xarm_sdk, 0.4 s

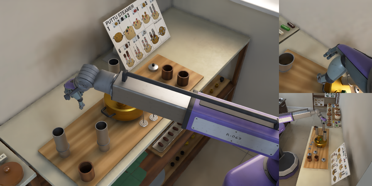R 685 506 233, 0 -1 -100, 97 23 0, 61, tips 15 10 122, 24 85 123, 6 86 123, -8 31 78, -18 32 70. Base. Camera -201 689 1148, 62 -33 -71, -48 -88 -1
arm.set_servo_cartesian([684.5, 505.7, 233.3, -179.9, 0.4, 103.4])
arm.set_gripper_position(553)
arm.move_thumb(15.0, 9.7, 121.9)
arm.move_index(24.1, 84.8, 122.8)
arm.move_middle(5.8, 85.8, 123.1)
arm.move_ring(-8.5, 31.1, 78.0)
arm.move_little(-18.1, 32.1, 69.9)
base.move(0.0, 0.0, 0.0)

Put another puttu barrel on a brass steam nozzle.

arm.set_servo_cartesian([646.6, 579.3, 207.0, -180.0, 0.3, 104.6])
arm.set_gripper_position(558)
arm.move_thumb(15.1, 9.9, 121.9)
arm.move_index(24.1, 85.0, 122.8)
arm.move_middle(5.7, 86.0, 123.2)
arm.move_ring(-8.5, 31.0, 77.4)
arm.move_little(-17.7, 32.6, 70.7)
base.move(0.1, 0.0, 0.0)
